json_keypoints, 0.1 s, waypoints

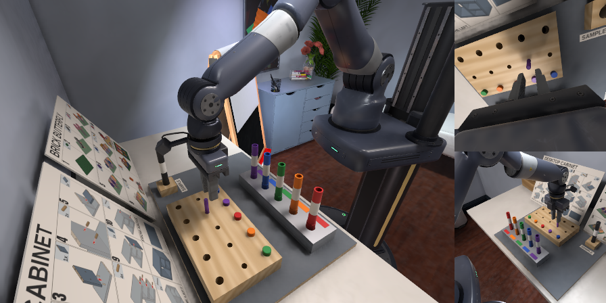R 590 224 112, -1 0 -100, 33 -94 0, 24. Base. Camera 613 640 471, -14 -84 -52, -98 18 -3
{"arm": {"points": [590.4, 224.6, 232.4, 582.3, 244.6, 112.3, 596.8, 203.5, 112.4]}, "base": [0.0, 0.0, 0.000]}

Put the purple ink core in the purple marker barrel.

{"arm": {"points": [601.1, 229.2, 220.4, 593.2, 248.6, 100.2, 607.8, 207.6, 100.5]}, "base": [0.1, 0.6, 0.000]}
